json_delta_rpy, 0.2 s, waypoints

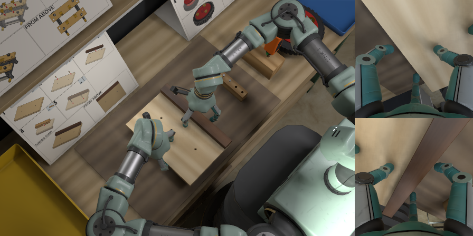R 457 -17 70, 0 13 -99, 0 -99 -13, 93, tips 0 -55 147, 48 27 147, -48 25 147. L 455 165 71, 0 -12 -99, 1 -99 12, 91, tips 0 54 147, 48 -27 147, -47 -20 146. Base. Camera 139 399 1345, 26 -26 -93, -72 -70 0

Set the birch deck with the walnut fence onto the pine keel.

{"right": {"position": {"x": 0.4, "y": -0.2, "z": -0.2}, "rotation": {"roll": 0.0, "pitch": 0.1, "yaw": 0.0}, "grip": 0.65, "thumb": {"thumb_x": 0.0, "thumb_y": 4.0, "thumb_z": 1.0}, "index": {"index_x": -0.1, "index_y": 0.3, "index_z": -0.1}, "middle": {"middle_x": -0.3, "middle_y": 3.0, "middle_z": -0.4}}, "left": {"position": {"x": 0.4, "y": -0.2, "z": -0.4}, "grip": 0.63, "thumb": {"thumb_x": 0.0, "thumb_y": -7.1, "thumb_z": 0.4}, "index": {"index_x": 0.2, "index_y": -0.5, "index_z": 0.0}, "middle": {"middle_x": -1.0, "middle_y": -7.0, "middle_z": 0.0}}, "base": {"forward": 0.1, "left": 0.1, "turn_left": 0.0}}
